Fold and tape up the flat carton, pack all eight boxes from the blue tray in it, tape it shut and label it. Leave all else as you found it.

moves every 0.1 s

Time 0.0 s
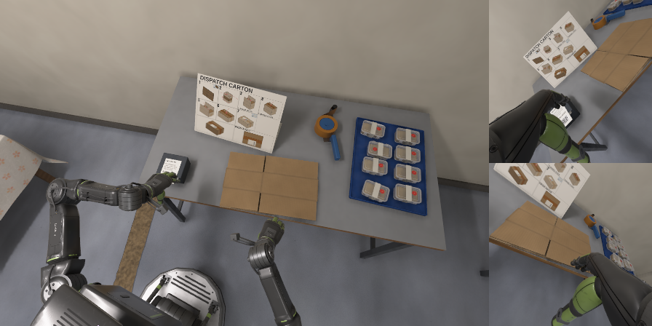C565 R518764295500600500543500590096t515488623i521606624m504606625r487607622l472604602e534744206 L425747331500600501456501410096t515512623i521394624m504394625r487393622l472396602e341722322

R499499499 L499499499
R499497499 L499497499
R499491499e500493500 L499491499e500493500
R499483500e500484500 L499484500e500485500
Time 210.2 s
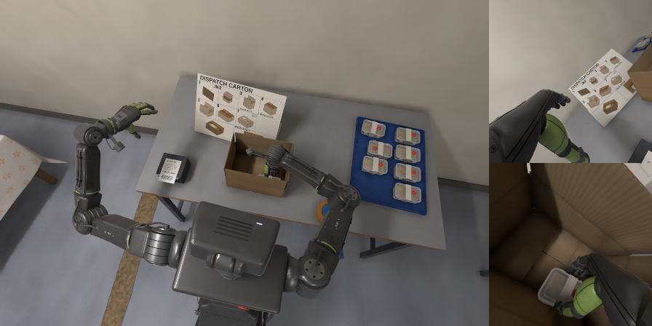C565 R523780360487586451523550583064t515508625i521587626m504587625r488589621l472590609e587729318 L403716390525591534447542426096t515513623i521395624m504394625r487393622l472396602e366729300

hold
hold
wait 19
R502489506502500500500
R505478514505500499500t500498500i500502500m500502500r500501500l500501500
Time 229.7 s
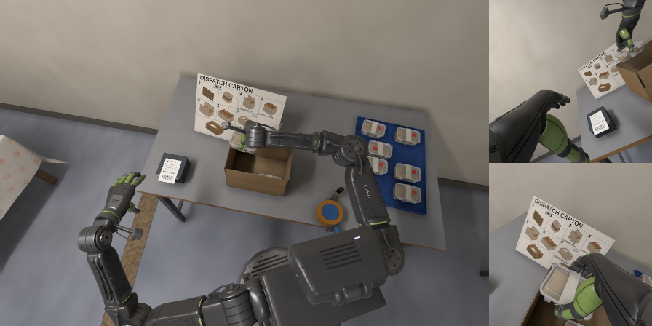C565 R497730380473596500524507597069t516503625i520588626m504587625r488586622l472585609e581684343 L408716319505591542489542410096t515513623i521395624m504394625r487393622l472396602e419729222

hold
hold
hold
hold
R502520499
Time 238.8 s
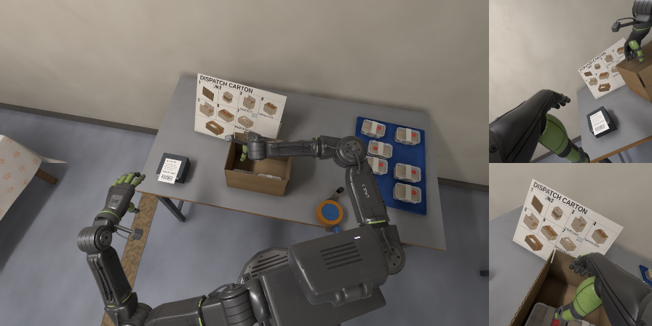C565 R499743378474596503525504597080t515499625i521594626m504594626r487594622l473594607e583688344 L408716319505591542489542410096t515513623i521395624m504394625r487393622l472396602e419728222

R541477497504501497500
R554489498500500498500
R562497498499500498500e554495501
R565501498499500497500e556497497
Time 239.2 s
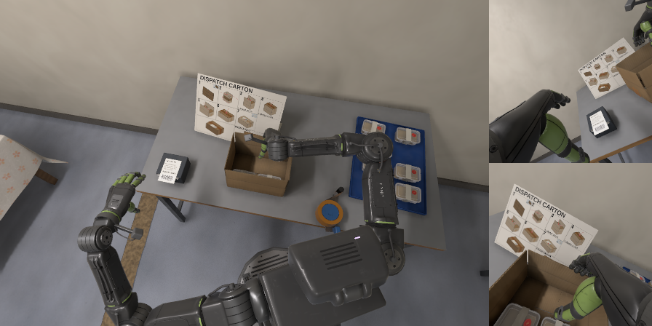C565 R520737377477597506526500597080t515499625i521594626m504594626r487594622l473594607e602683344 L409716319505591542489542410096t515513623i521395624m504394625r487393622l472396602e419729222

R565501497499500497500e557499492
R564501497498500497500e557503488
R564500497498500497500e557505484
R564501498499500497500e556508480
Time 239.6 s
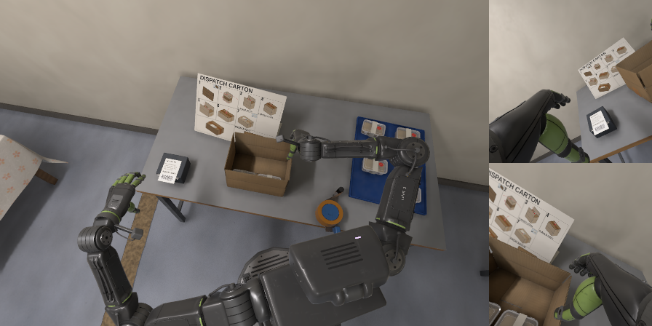C565 R548737376481598505526500597080t515499625i521594626m504594626r487594622l473594607e628684339 L408716319505591542489542410096t515513623i521395624m504394625r487393622l472396602e419729222

R564503498499500497500t500495500i500505500m500505500r500506500l499506497e554512476
R564505498499500497500e552514471
R563507498499500497500r500504500e550516467
R562509497499500497500
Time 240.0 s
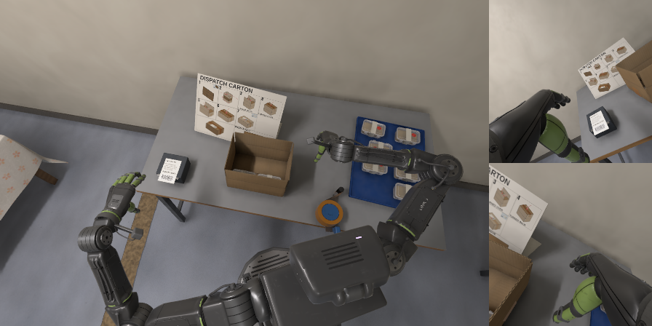C565 R576740375485599504526500597090t515494625i521599626m504599626r487600622l473596606e651690326 L409716319505591542489542410096t515513623i521395624m504394625r487393622l472396602e419729222

R562511497499500497500
R563513498499500497500
R562514498
R562515497500500498500
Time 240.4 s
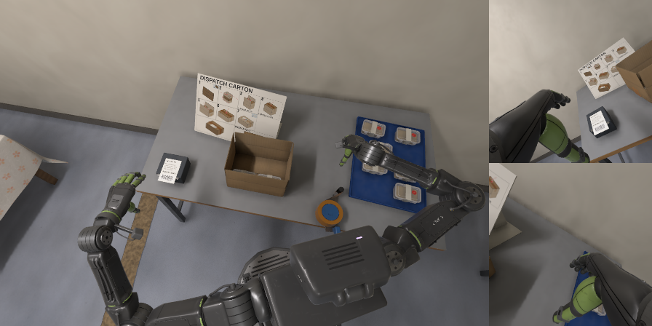C565 R603745374488599503525501597090t515494625i521599626m504599626r487600622l473597606e668702308 L409716319505591542489542410096t515513623i521395624m504394625r487393622l472396602e419729222

R562515497500500497500
R561515498499500497500
R561515498499501497500e512522459
R561515498500501497500
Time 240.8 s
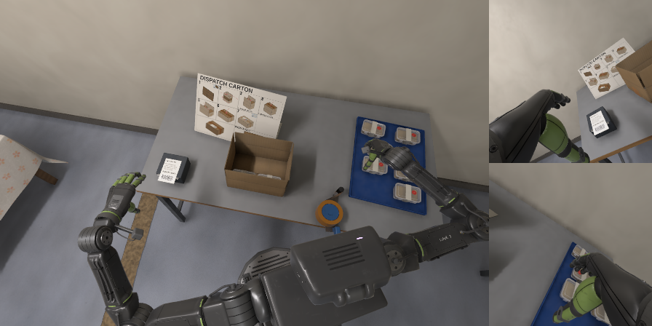C565 R630752373492600501526501597090t515494625i521599626m504599626r487600622l472597606e676711288 L409716319505591542489542410096t515513623i521395624m504394625r487393622l472396602e419729222

R561515498500500497500
R562515498499500497500
R561515498499500497500e502511476
R561515498500500497500l500503499e500510481
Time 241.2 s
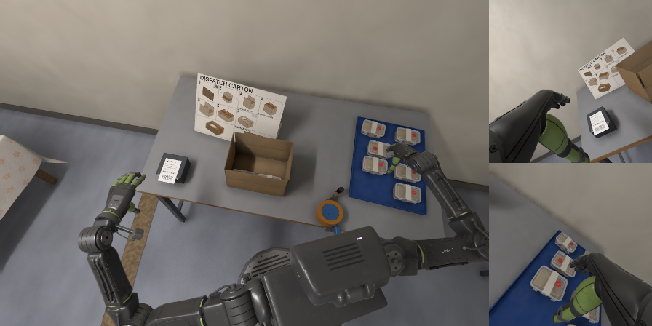C565 R657759372496600500526501597090t515494625i521599626m504599626r487600622l472597606e678717275 L409716319505591542489542410096t515513623i521395624m504394625r487393622l472396602e419729222

R561514498500500497500e500507486
R561514499500500497500e500503491
R557515498499500497500e500503496
R535507499
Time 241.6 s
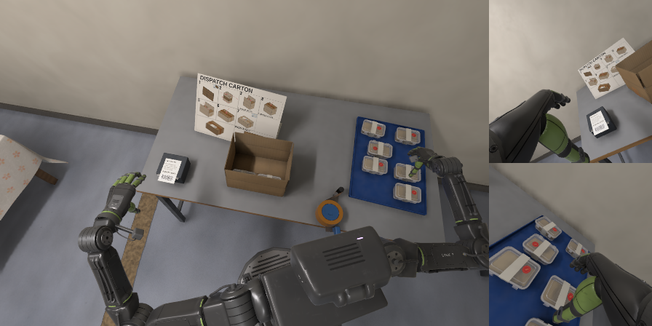C565 R683766371499600500525500597090t515494625i521599626m504599626r487600622l472600605e677719271 L409715319505591542489542410096t515513623i521395624m504394625r487393622l472396602e419729222

hold
hold
R498499500
hold
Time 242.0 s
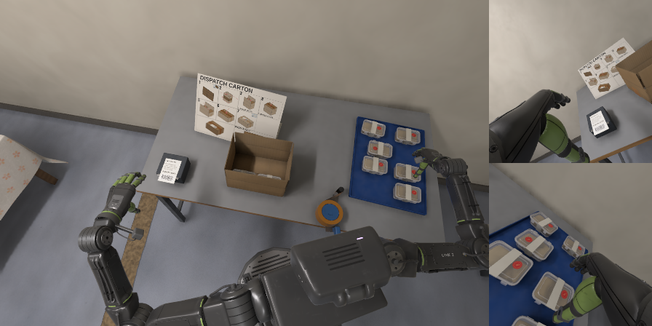C565 R686767371500600500525500597090t515494625i521599626m504599626r487600622l472600605e678719271 L409716319505591542489542410096t515513623i521395624m504394625r487393622l472396602e419729222

hold
hold
hold
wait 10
R500517499
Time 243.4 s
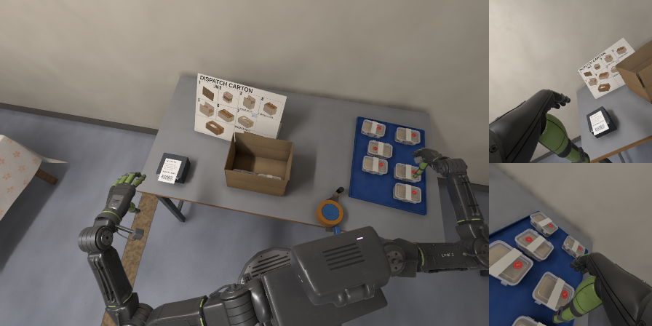C565 R686767371500600500526500597090t515494625i521599626m504599626r487600622l472600605e678719271 L409716319505591542489542410096t515513623i521395624m504394625r487393622l472396602e419729222

R500534499
R500536499
R500528500
R500521500e499503503
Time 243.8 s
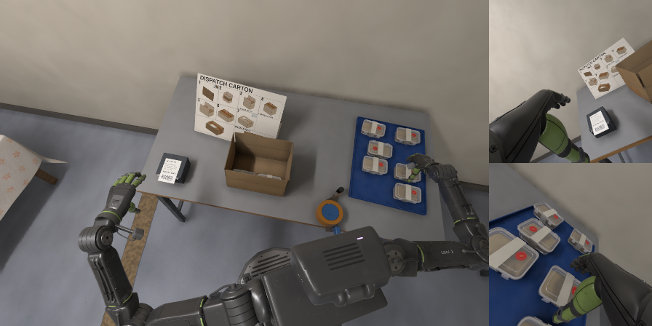C565 R686781371500600499525501597090t515494625i521599626m504599626r487600622l472600605e678718272 L409715319505591542489542410096t515513623i521395624m504394625r487393622l472396602e419729222

R500517499t500505500i500495500m500495500r500494500l500497501
R499509499t500511500i500489500m500489500r500488500l500492503
Rt500510500i500489500m500489500r500489500l500494503
R500499500t500509500i500490500m500488500r500489500l500490503
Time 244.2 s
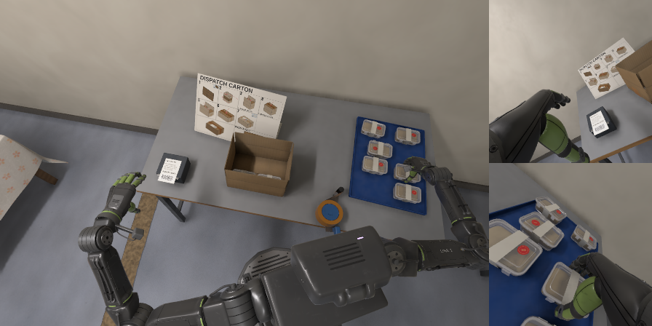C565 R686785370500600500526500597072t515502625i521590626m504590626r487590622l472594607e677719273 L409716319505591542489542410096t515513623i521395624m504394625r487393622l472396602e419729222

Rt500499500i500501500m500500499r501500500l500494502
Rt500509500i500499500m500500499r501500500
Rt500519500i500495500m500499499r500499500
Rt500524499i499489500m500495500r500498500
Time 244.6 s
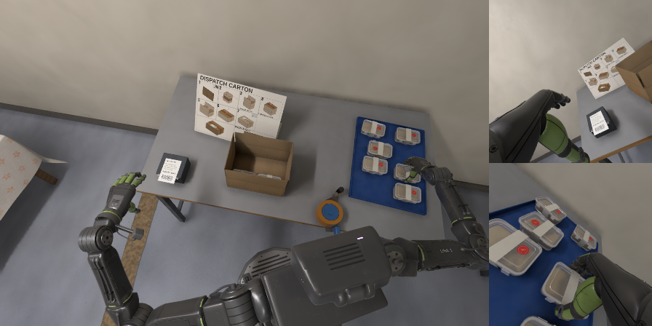C565 R686785370500600500526500597071t516504625i521589626m504590625r488589622l473588609e677719273 L409716319505591542489542410096t515513623i521395624m504394625r487393622l472396602e419729222

Rt500521499m500494500
Rt500522499i500487500m500492500r500497500l500497500
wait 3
R499499500
R498499500
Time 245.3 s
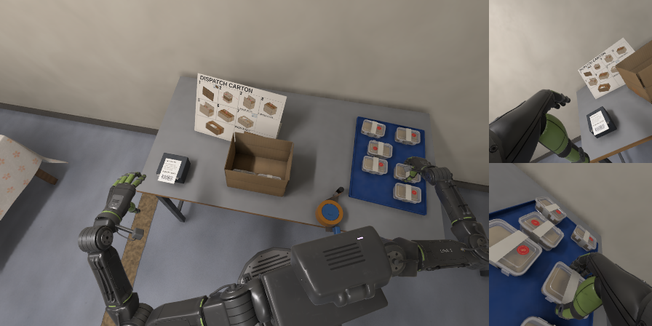C565 R686785371500600500526500597069t516505625i521589626m504589625r487589622l473585609e677719273 L409715319505591542489542410096t515513623i521395624m504394625r487393622l472396602e419729222

hold
hold
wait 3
R499481500
R498462501
